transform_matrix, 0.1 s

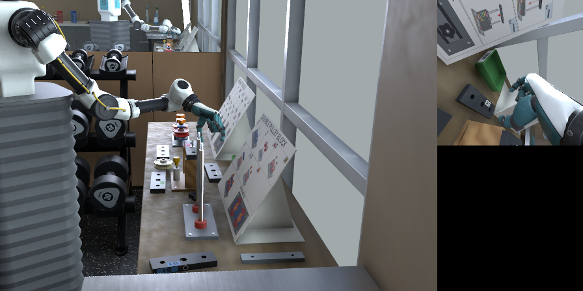R 557 -366 127, -28 -54 -79, 83 -55 8, 40, tips 15 9 124, 15 85 125, 6 44 75, -10 40 67, -21 39 60. Base. Camera -505 -1818 661, 57 76 -30, 80 -60 2
matrix: 0.479 0.832 -0.280 0.557 0.634 -0.548 -0.545 -0.366 -0.607 0.084 -0.790 0.127; gripper: 0.040; thumb: 0.015 0.009 0.124; index: 0.015 0.085 0.125; middle: 0.006 0.044 0.075; ring: -0.010 0.040 0.067; little: -0.021 0.039 0.060
base: 0.000 0.000 0.000

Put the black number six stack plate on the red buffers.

matrix: 0.364 0.878 -0.312 0.558 0.645 -0.479 -0.595 -0.369 -0.672 0.015 -0.741 0.077; middle: 0.006 0.044 0.074
